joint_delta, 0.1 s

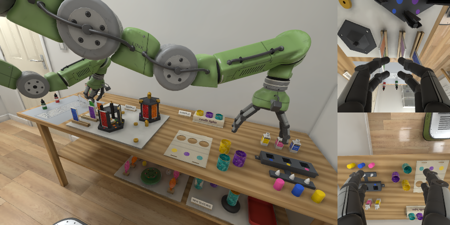R joints 58 66 -10 50 131 133 -16, 413 -719 232, 0 0 -100, 0 100 0, 126, tips 18 -74 147, 18 74 147, -18 74 147, -18 -74 147. L joints -20 18 21 72 84 159 120, 538 139 152, 0 42 -91, -100 0 0, 17, tips 18 16 146, 18 -17 147, -18 -17 146, -18 17 146. Torso joints 790. Base. Camera -96 -588 499, 84 31 -44, 37 -93 4

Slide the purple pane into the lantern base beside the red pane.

R500502492505501499500500 L493429576491506495513499t500500500i500501500m500500500r500500500 T502 B500500500
